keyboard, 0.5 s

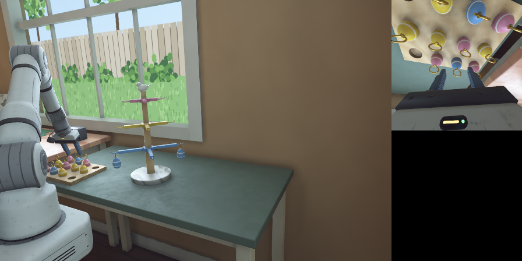R -620 399 1289, 6 93 37, -99 -1 16, 52. Camera 487, -1 24 97, 100 5 0

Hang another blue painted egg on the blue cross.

> d4 f44 w18
